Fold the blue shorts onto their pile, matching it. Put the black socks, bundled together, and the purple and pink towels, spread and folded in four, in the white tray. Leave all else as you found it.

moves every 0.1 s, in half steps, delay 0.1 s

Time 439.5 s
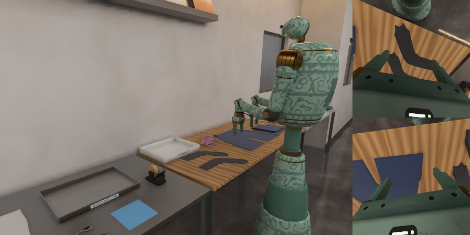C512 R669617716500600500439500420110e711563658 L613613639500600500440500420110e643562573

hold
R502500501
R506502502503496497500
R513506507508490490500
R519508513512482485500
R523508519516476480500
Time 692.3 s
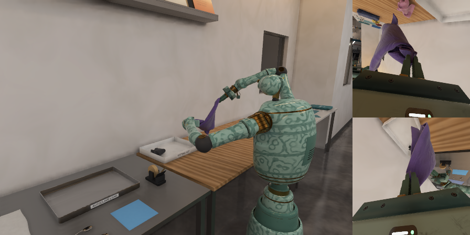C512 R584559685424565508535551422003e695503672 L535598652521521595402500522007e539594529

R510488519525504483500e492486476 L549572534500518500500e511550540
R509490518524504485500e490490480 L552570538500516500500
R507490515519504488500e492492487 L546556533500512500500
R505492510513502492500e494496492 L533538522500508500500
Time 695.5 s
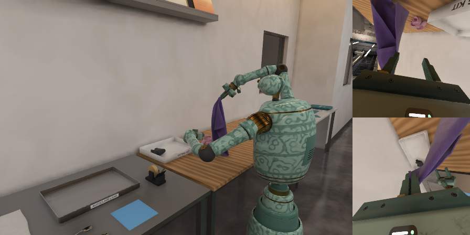C512 R586556689434571524541561432003e693500667 L544617652537521590408500538061e544607533

hold
hold
hold
hold
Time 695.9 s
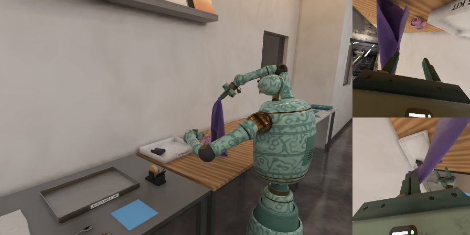C512 R586556689434571524541561432003e693500667 L544617652537521590408500538061e544607533

hold
hold
hold
hold
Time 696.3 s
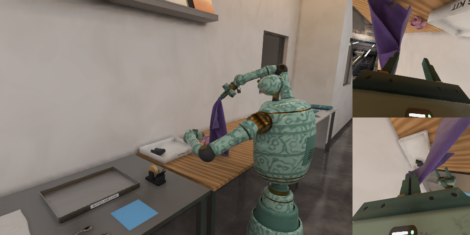C512 R586556689434571524541561432003e693500667 L544617652537521590408500538061e544607533

hold
hold
hold
hold
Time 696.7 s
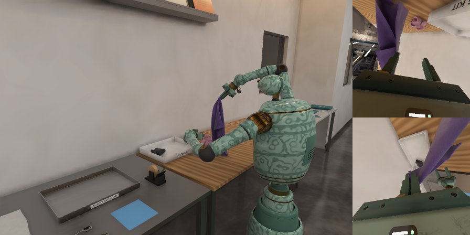C512 R586556689434571524541561432003e693500667 L544617652537521590408500538061e544607533

hold
hold
hold
hold
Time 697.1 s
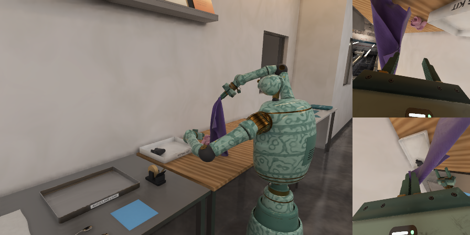C512 R586556689434571524541561432003e693500667 L544617652537521590408500538061e544607533

hold
hold
hold
hold
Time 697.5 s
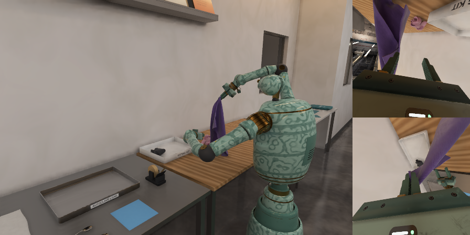C512 R586556689434571524541561432003e693500667 L544617652537521590408500538061e544607533

hold
hold
hold
hold
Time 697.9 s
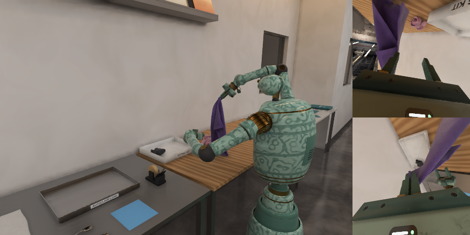C512 R586556689434571524541561432003e693500667 L544617652537521590408500538061e544607533

hold
hold
hold
hold
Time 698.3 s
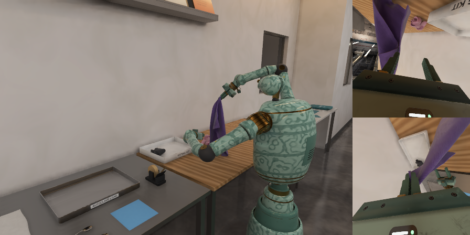C512 R586556689434571524541561432003e693500667 L544617652537521590408500538061e544607533

hold
hold
hold
hold
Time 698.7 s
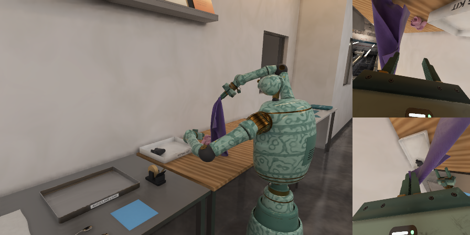C512 R586556689434571524541561432003e693500667 L544617652537521590408500538061e544607533

hold
hold
hold
hold
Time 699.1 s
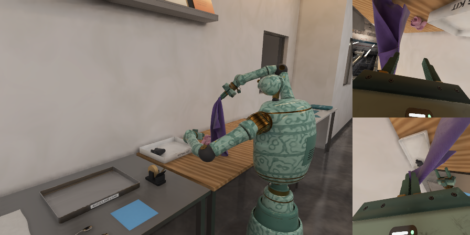C512 R586556689434571524541561432003e693500667 L544617652537521590408500538061e544607533

hold
hold
hold
hold
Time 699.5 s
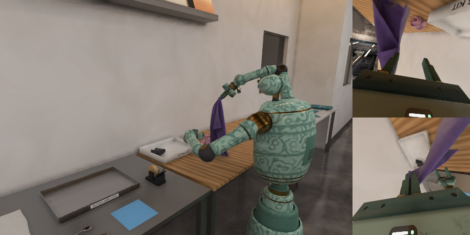C512 R586556689434571524541561432003e693500667 L544617652537521590408500538061e544607533

hold
hold
hold
hold
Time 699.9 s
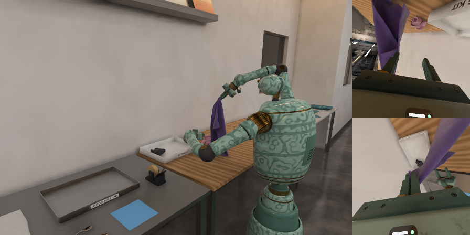C512 R586556689434571524541561432003e693500667 L544617652537521590408500538061e544607533

hold
hold
hold
hold
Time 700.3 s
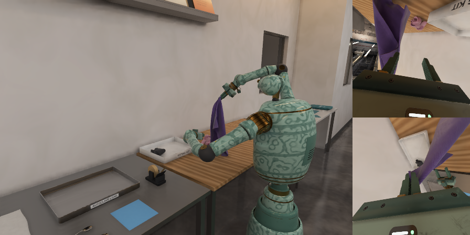C512 R586556689434571524541561432003e693500667 L544617652537521590408500538061e544607533

hold
hold
hold
hold
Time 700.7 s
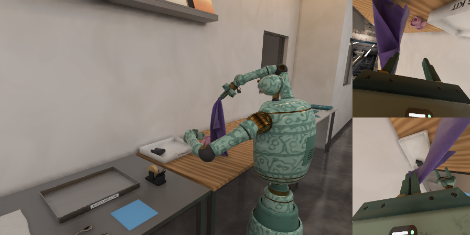C512 R586556689434571524541561432003e693500667 L544617652537521590408500538061e544607533

hold
hold
hold
hold
hold
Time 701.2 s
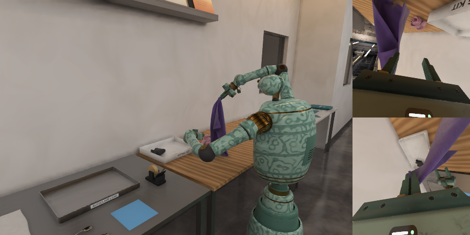C512 R586556689434571524541561432003e693500667 L544617652537521590408500538061e544607533

hold
hold
hold
hold
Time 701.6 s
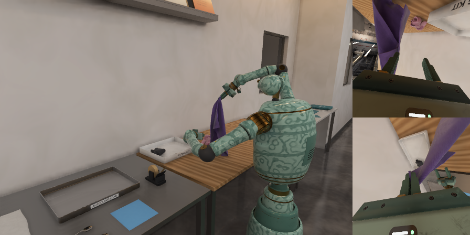C512 R586556689434571524541561432003e693500667 L544617652537521590408500538061e544607533

hold
hold
L509512503500500500497
L518526510497498501494
L526540516493496502500
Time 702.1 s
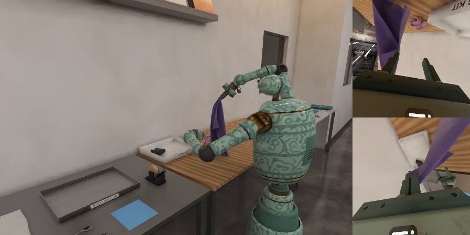C512 R586556689434571524541561432003e693500667 L545619653537522590407500538055e545608534

L533550520492496504497
L534554523492496504500
L534556523490494503497
L534556523490494503500e501502522
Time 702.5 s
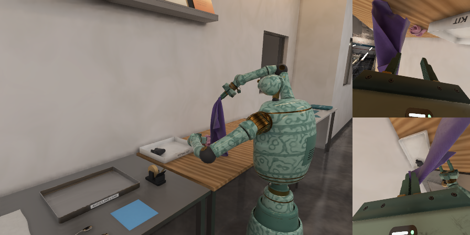C512 R586556689434571524541561432003e693500667 L552631658534528590406500535049e546611538

L535556521490496503496e500502523
L535556521490496503500e501506526
L535554521492496504500e503506529
L526542518495496502500
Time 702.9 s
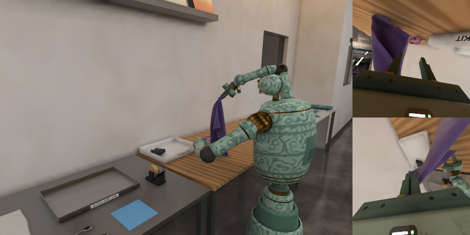C512 R586556689434571524541561432003e693500667 L560643663530535589405500532045e546612544

L518526510496496501500
L509514503
hold
hold
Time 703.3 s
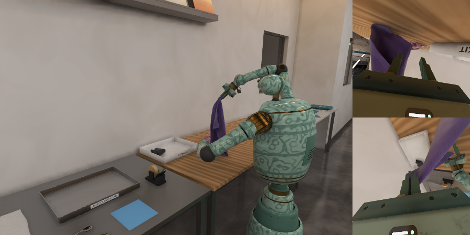C512 R586556689434571524541561432003e693500667 L563649665528537589404500530045e547613546

hold
hold
hold
hold
hold
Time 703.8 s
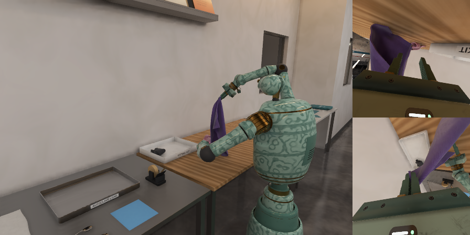C512 R586556689434571524541561432003e693500667 L563649665528537589405500530045e547613546

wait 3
L504502508
L507506517500500500497
L510510525
L511512529
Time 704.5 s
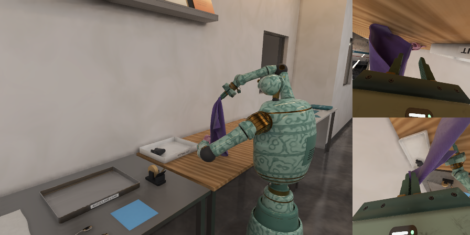C512 R586556689434571524541561432003e693500667 L564650669528537589405500530042e548614549

L511512534
L511512534499500502497
L511514534
L512514532
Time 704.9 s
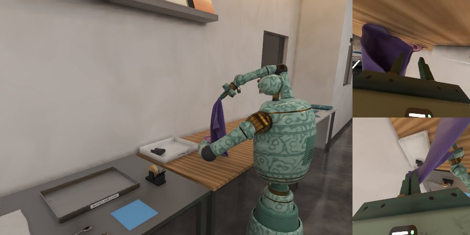C512 R586556689434571524541561432003e693500667 L567653676528537589405500530039e551616557

L508510524
L505506517
L504502508
L501500503
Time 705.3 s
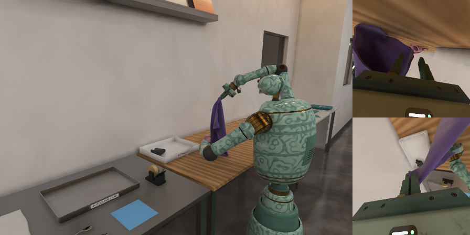C512 R586556689434571524541561432003e693500667 L568655680528537589405500530039e553618561

hold
L501498498500500500483
hold
L500498500
hold
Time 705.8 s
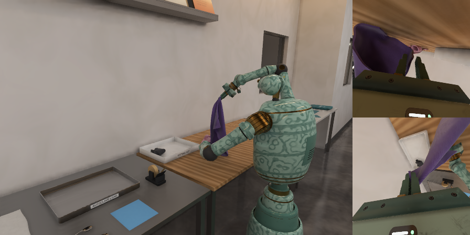C512 R586556689434571524541561432003e693500667 L568655680528537589405500530022e553618561

hold
L501500498500500500478
hold
L500498500
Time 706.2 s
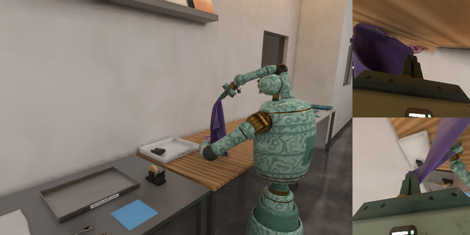C512 R586556689434571524541561432003e693500667 L568655680528538589405500530003e553618561

hold
hold
hold
hold
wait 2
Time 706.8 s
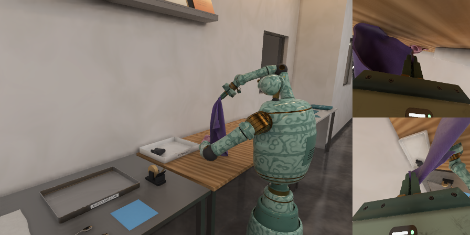C512 R586556689434571524541561432003e693500667 L568655681528537589405500530003e553618562

hold
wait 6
R503502503502500501500e502504507 L493488491497500501500
R505506510504500499500e504506512 L481476483495500502500
R507510517507500498500e503510516 L471464475491500501500
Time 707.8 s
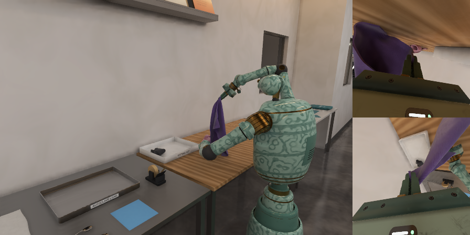C512 R587557690434571525541562433003e693501669 L566652679527539588404499530003e550615560

R510512520508502496500e504510518 L464452468489500502500
R511512523508502496500e505510517 L461448465488500504500
R511512523508500496500e504508512 L461448465488502504500
R511512523508500496500e502506511 L463452468486502504500
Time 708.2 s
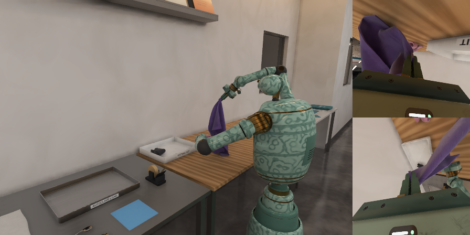C512 R589560696436571530542564436003e694503673 L558642671526548584404500530003e542604554

R509512522508502496500e500506511 L464452470486500504500
R509512522507502498500e500506511 L465454473488500504500
R507514522509502499500e500508511 L467456473488500504500
R508514520510502497500e499508510 L470456477488500504500
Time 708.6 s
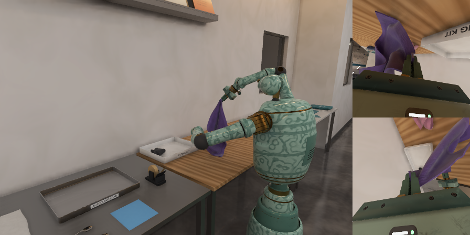C512 R591563701438571534542567439003e694505675 L550631665524556579404500530003e538594550

R506514519508502496500 L472458477488500504500
R506512519508500496500 L475460481488500504500
R506512519508500496500e499510515 L478462484488502509500
R505514517e499516521 L477464488490502516500
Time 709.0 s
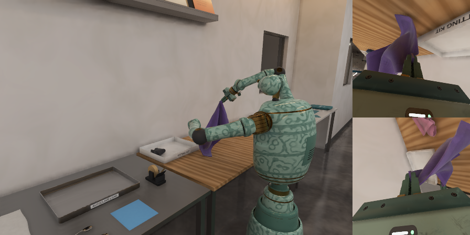C512 R592567705441571539544569443003e693506678 L544622661522564573405498530003e535586549

R504516518503502497500e498514518 L477464488490502522500
R505516517e496514518 L477464488491502525500
R503514516503500497500e498514518 L477464488491504525500
R503514516503500497500e498516518 L479466488491504525500
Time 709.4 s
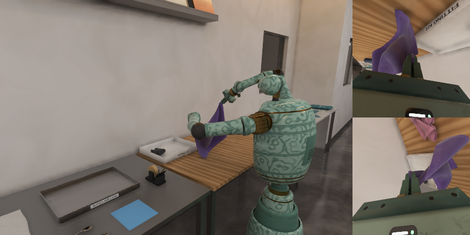C512 R592571709443571541545569443003e693510682 L538615658512572568407484533003e534578549

R503514516503500497500e498516516 L478466490493502527500
R505516517503500497500e498516516 L478468490491502526500
R505514517503500497500e498516516 L481466489491504525500
R503516516501502496500e497516516 L480466491491504525500
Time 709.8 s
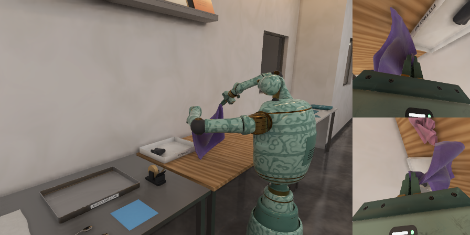C512 R593574713445572542547569445003e693513686 L534607656498578563412469536003e534572549

R502516513503502497500e495516515 L480468491491502525500
R501516515503500497500e497516516 L482470491491502525500
R503516516503500497500e497518516 L482470491491504525500
R502516513503500497500e497518516 L483470494491504525500
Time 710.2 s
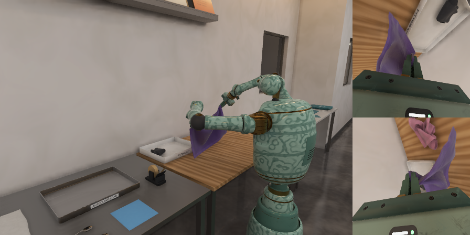C512 R593578717447573544548568445003e692517689 L529601654485580558420456541003e534566551

R502516513503500497500e495518515 L482470496493502527500
R502516513503500497500e495518515 L482470496493502527500
R502518513501500496500e493518514 L485472495491504525500
R500518513501500496500e492518512 L487472495491504525500
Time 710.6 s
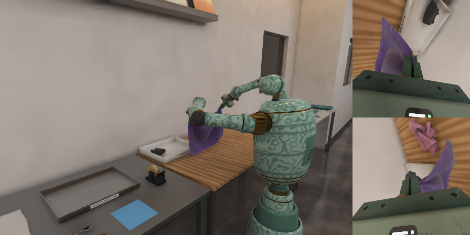C512 R593582720449573545550568446003e691521692 L525594653471579553431444546003e534561553

R498518512504500495500e492518512 L486474497491502525500
R498516512e492518512 L487476500491502525500
R499516510503502497500e493518513 L489476500491504525500
R501514509e493518513 L494482500495502521500
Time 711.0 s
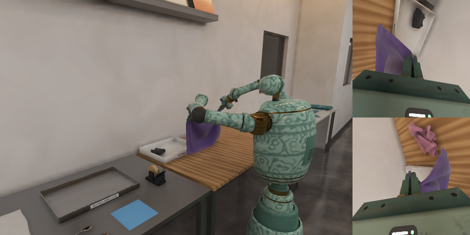C512 R593587723452574547552567447003e689525695 L522589653457576549443436551003e535558556

R500508506e499514510 L496488501497502514500
Re498510506
R500500500 L500498500499500502500
hold
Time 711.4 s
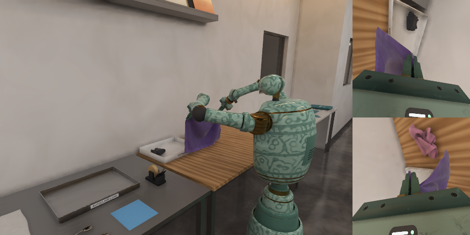C512 R593588724452574548552567447003e689527697 L522588653453574548448433553003e535557557

L501498498
hold
hold
hold
